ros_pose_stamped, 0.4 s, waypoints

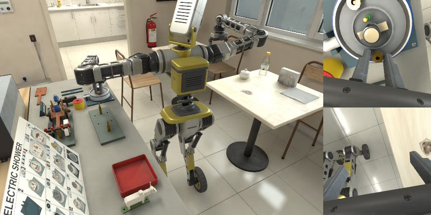R 287 -404 241, 0 0 -100, 0 -100 0, 110. L 266 464 71, 0 0 -100, -45 -89 0, 25. Base. Camera -966 478 697, 79 -28 -54, -34 -94 -1
right_pose: {position: {x: 0.2874, y: -0.4036, z: 0.2411}, orientation: {x: -1.000, y: 0.000, z: 0.000, w: 0.000}}
right_gripper: {position: 0.1100}
left_pose: {position: {x: 0.2665, y: 0.4643, z: 0.0708}, orientation: {x: -0.973, y: 0.233, z: 0.000, w: 0.001}}
left_gripper: {position: 0.0248}
base: {forward: 0.0000, left: 0.0000, turn_left: 0.000}

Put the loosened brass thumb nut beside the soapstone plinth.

right_pose: {position: {x: 0.2874, y: -0.4037, z: 0.2411}, orientation: {x: -1.000, y: 0.000, z: 0.000, w: 0.000}}
left_pose: {position: {x: 0.2668, y: 0.4642, z: 0.0703}, orientation: {x: -0.781, y: 0.625, z: 0.000, w: 0.000}}
base: {forward: -0.0004, left: -0.0001, turn_left: 0.000}
